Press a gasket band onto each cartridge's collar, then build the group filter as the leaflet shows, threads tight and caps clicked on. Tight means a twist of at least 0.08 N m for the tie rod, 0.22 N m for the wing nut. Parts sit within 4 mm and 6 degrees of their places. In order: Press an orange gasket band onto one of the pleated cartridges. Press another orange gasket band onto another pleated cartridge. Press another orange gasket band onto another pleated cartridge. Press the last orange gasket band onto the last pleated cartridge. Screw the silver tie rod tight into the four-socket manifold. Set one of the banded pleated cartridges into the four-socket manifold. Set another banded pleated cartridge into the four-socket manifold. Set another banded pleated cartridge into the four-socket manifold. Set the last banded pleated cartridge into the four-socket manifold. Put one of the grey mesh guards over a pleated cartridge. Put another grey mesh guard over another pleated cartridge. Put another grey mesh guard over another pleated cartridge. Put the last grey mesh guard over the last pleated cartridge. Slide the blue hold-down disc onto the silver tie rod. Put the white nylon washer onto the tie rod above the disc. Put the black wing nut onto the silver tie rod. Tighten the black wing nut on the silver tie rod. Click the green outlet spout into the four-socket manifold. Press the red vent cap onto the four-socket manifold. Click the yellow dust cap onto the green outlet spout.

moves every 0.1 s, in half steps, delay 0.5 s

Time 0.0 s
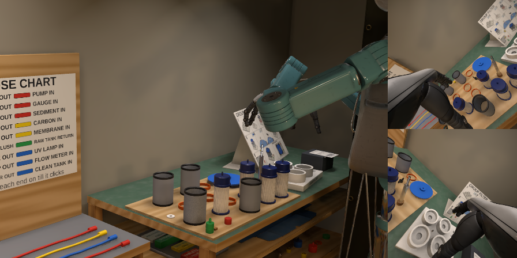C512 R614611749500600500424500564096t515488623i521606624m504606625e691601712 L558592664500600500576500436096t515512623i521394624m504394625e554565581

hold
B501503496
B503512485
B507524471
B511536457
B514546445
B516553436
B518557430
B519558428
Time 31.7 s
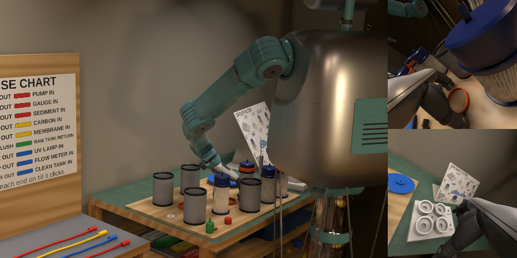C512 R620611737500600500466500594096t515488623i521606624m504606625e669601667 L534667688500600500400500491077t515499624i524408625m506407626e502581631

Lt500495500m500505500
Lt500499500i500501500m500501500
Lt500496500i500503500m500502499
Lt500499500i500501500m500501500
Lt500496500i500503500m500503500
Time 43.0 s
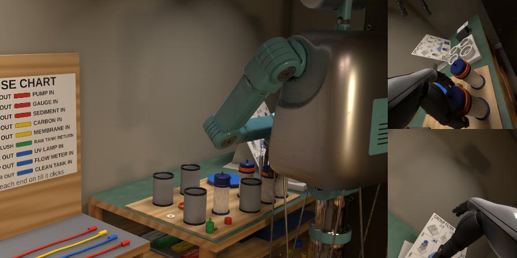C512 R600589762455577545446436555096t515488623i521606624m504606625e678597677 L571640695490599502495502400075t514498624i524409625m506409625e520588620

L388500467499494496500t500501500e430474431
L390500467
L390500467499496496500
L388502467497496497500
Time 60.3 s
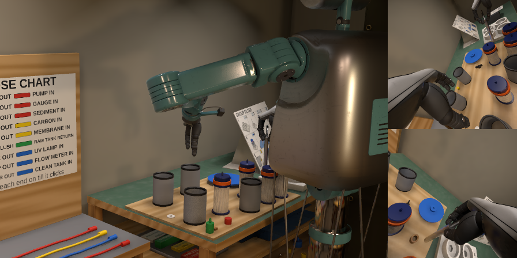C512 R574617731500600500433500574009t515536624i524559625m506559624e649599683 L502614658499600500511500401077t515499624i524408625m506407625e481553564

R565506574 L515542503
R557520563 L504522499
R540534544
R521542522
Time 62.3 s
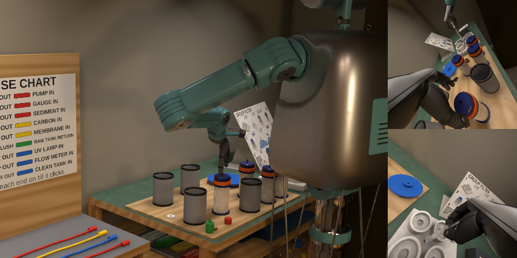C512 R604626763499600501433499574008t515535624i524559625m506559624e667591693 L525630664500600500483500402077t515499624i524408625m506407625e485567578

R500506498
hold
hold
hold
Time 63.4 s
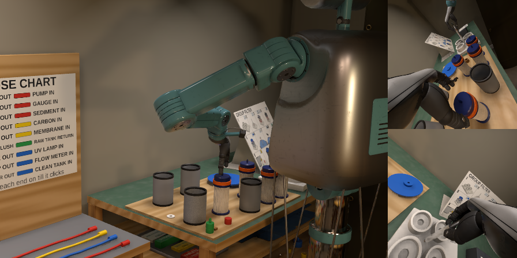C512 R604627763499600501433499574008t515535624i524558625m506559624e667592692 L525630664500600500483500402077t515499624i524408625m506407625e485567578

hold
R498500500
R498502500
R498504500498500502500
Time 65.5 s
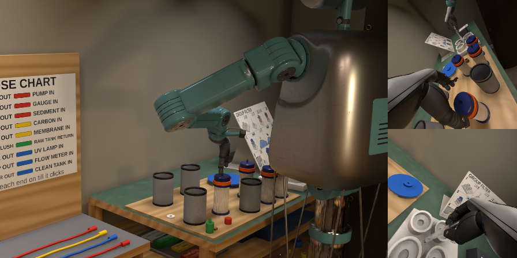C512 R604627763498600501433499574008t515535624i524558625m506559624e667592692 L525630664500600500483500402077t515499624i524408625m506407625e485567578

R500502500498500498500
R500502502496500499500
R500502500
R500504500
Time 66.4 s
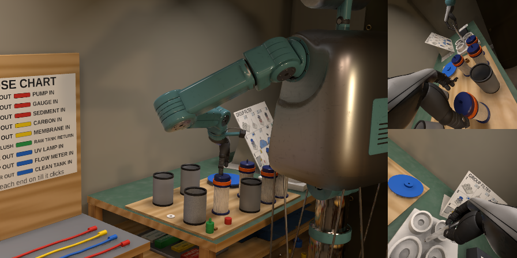C512 R604626763499600498433501574008t515535624i524558625m506559624e667591693 L525630664500600500483500401077t515499624i524408625m506407625e485567578

hold
R500500500
hold
hold
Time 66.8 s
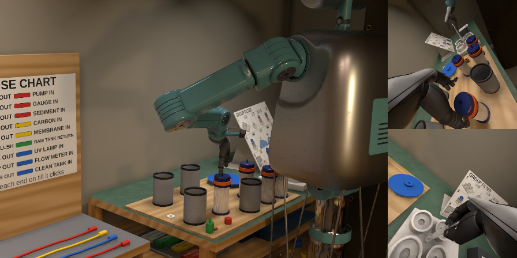C512 R604627763499600498433501574008t515535624i524558625m506559624e667591693 L525630664500600500483500401077t515499624i524408625m506407625e485567578

R500504500t502514495i499493498m499494498
R500508500t503518493i499492497m499493497
R500510500502500500500i498491497
R498506502504500499500m500493497
hold
R498504502500506498500
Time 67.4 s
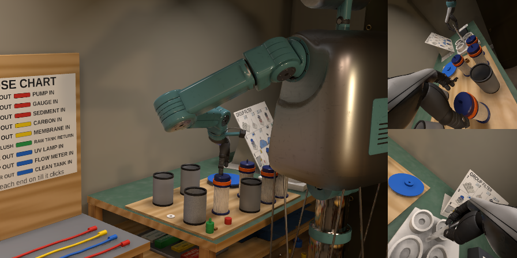C512 R604628763499600498433501574008t515535624i524558625m506559624e667591692 L525630664500600500483500402077t515499624i524408625m506407625e485567578

R498504502500538498500
R498504502500572500500
R498504502500592500500
R498504502500596500500
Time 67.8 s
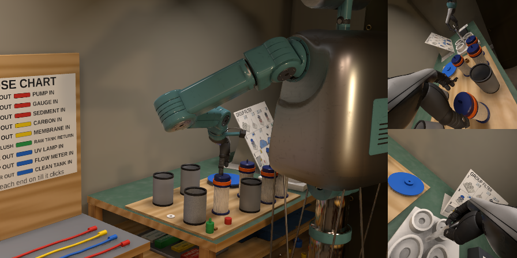C512 R604629763499600500433500574007t515536624i524558625m505558624e667592692 L526630664500600500483500402077t515499624i524408625m506407625e485567578

R498504502500596500500
R498504502500596498500e417502496
R498504502500596498500e436484524
R498506502502596498500t501514495i499494498m500496498e448468542
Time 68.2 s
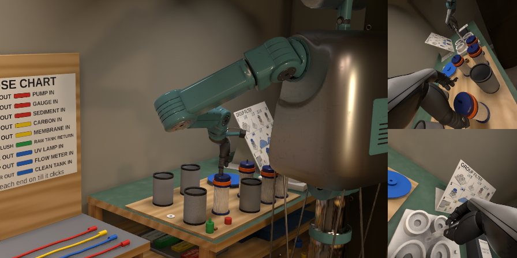C512 R604629763500600500460500592007t516536624i523558625m506557624e663595689 L525630664500600500483500401077t515499624i524408625m506407625e485567578

R501504504502596498500t501505499i500498500m500498500
R502504502500584498500t500499500i500501500m500501500
R502504502500518500500t501499500i500502500e489494506
R502506502500444500500t501499500i500503500m500502500
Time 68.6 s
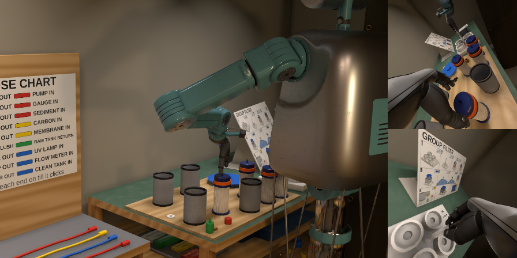C512 R604629763499600499527501596007t515536624i523558625m506557624e646598685 L525630664500600500483500402077t515499624i524408625m506407625e485567578

R504504501500404500500
R502500500500396500500m500501500
R500500500500394500500t500501499m500499500e609502501
R500500500500394500500m500499500
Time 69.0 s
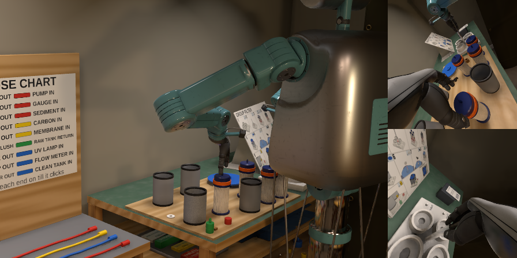C512 R604629763500600500575500567008t514534624i524558625m506558624e633591692 L525630664500600500483500401077t515499624i524408625m506407625e485567578

R502500500500394502500
R502500500500394502500
R502498502500394502500t499501500
R500498502498394502500
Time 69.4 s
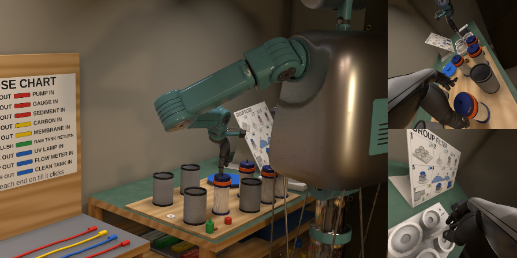C512 R604630763500600499530500595013t516532624i524560625m506560624e648596690 L526630664500600500483500402077t515499624i524408625m506407625e485567578

R500498502498396502500
R500498502498396502500
R502498502498396502500
R500498502500396502500t499499500i500498500m501500501
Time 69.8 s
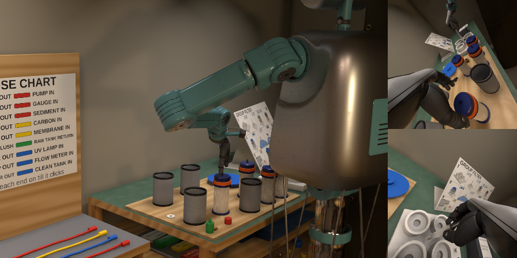C512 R604630763501600500448500586012t516533624i524561625m506559624e668591693 L525630664500600500483500402077t515499624i524408625m506407625e485567578

R498498500500400502500t500502500i500499500m501501501
R498500500500406500500t501509498i499495499m500498499
R500500500500460500500t502517495i499492497m500494497
R500498500500530498500t502517494i498492497m500493497
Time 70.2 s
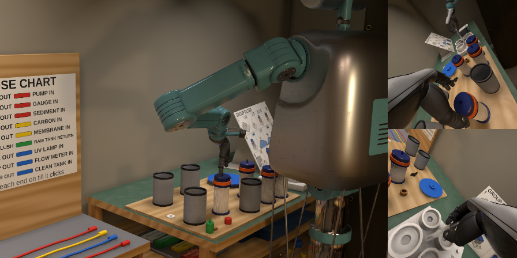C512 R604630763501600500404501527012t515533624i524561625m506559624e673581703 L525630664500600500483500401077t515499624i524408625m506407625e485567578

R500498500502580498500t501518494i498492497m500494498
R500498500502598500500
R500498500500604502500
R500498500500604502500m499493497e551534452
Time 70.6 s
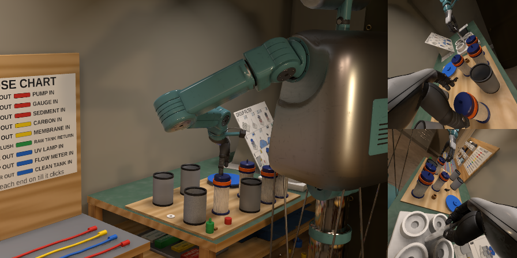C512 R604630764500600500407500462010t516534624i524559625m506558624e657572713 L525630664500600500483500401077t515499624i524408625m506407625e485567578

R498498500500604502500
R498498500500604502500
R498498500500606500500
R498498502500606500500
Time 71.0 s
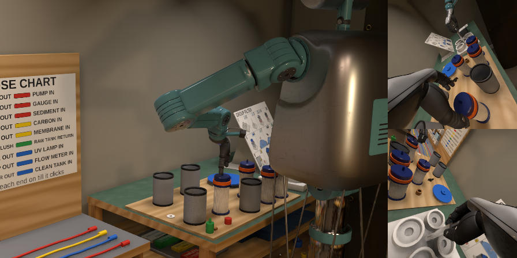C512 R604630763501600500401501516007t515535624i523558625m506558624e668578707 L526630664500600500483500402077t515499624i524408625m506407625e485567578

R498498502500606500500
R498498502500606500500
R498498502500606498500
R500498502500606498500
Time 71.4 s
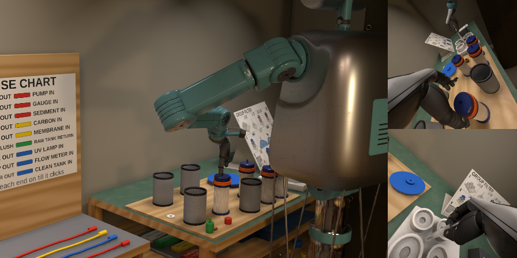C512 R604630763500600500438500579007t515535624i523558625m506557624e674585698 L525630664500600500483500402077t515499624i524408625m506407625e485567578

R500498502500606498500t501510497i500496499m500497499
R500498502500606498500t500501500i500499500m500499500
R500498502499586496500t500499500i500501500m500501500
R500498500499546496500t501499500i500502500m500502500
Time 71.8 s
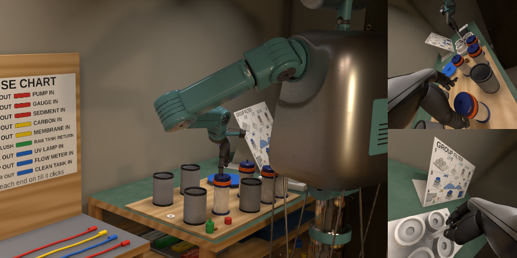C512 R604630763499600499509501600007t515535624i523558625m506557624e660594692 L525630664500600500483500401077t515499624i524408625m506407625e485567578

Ri500503500m500502500
Ri500502500
Rt501501499
R498500500500496500500
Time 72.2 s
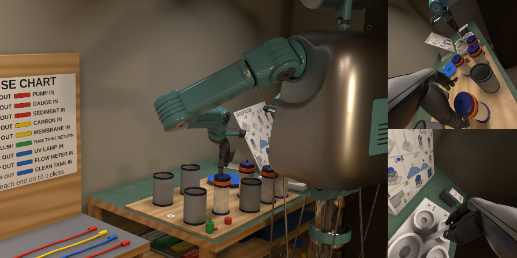C512 R604630763499600500569501573009t515534624i523558625m506557624e637592692 L525630664500600500483500401077t515499624i524408625m506407625e485567578

R500502500500464500500t500502499
R502502500498424500500
R502502498498400500500e604526488
R502500500500394500500
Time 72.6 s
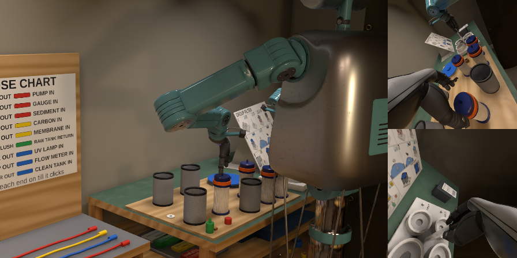C512 R604630764500600500582500557013t515531625i523560625m506559624e631590694 L525630664500600500483500402077t515499624i524408625m506407625e485567578

R500502500500394500500
R500502500500394500500
R500500500498394500500
R502500500498396502500
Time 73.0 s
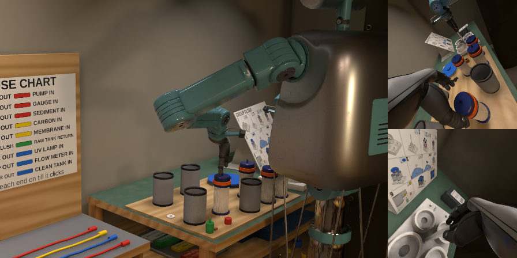C512 R604630764500600500557500582013t515532624i523560625m506559624e638593692 L525630664500600500483500402077t515499624i524408625m506407625e485567578

R500500500498396502500
R500500500498394502500
R500498502498394502500
R502498502498396502500
